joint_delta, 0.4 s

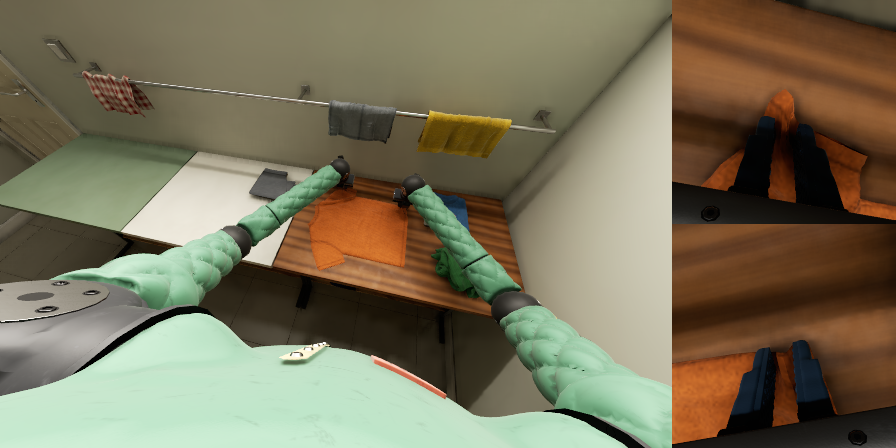R joints 35 20 -46 81 24 -76 38, 885 -119 23, 37 0 -93, 1 -100 0, 15. L joints 36 22 -43 75 23 -68 35, 939 178 24, 46 0 -89, 1 -100 0, 16. Torso joints 857. Base. Camera 137 18 826, 57 14 -81, 24 -97 0

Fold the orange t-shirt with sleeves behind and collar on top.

R498499499496498507500518 L502504492494506508502518 B500500500
